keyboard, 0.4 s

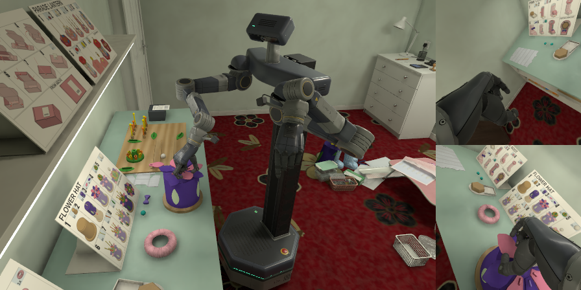R -126 732 936, 3 99 -11, -76 -5 -65, 26, tips 16 18 107, 16 74 108, 6 45 65, -10 42 57, -22 42 52. L 186 512 696, -1 100 0, 31 0 95, 26, tips 15 -18 125, 15 -75 126, 6 -44 74, -10 -40 66, -22 -39 60. Base. Camera 1730, 0 53 85, 100 0 0

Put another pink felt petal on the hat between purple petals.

R> f10 w4 j1 x15
